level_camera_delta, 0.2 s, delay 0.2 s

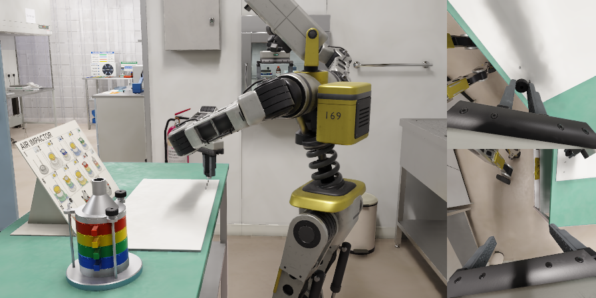R 200 124 1818, 0 100 0, -100 0 -7, 110. L -54 430 1598, 0 100 0, -63 0 77, 24. Base. Camera 496, 0 21 98, 100 1 0

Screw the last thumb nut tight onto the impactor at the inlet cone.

R500500499500500500500 L457470410499482499489 B500500500
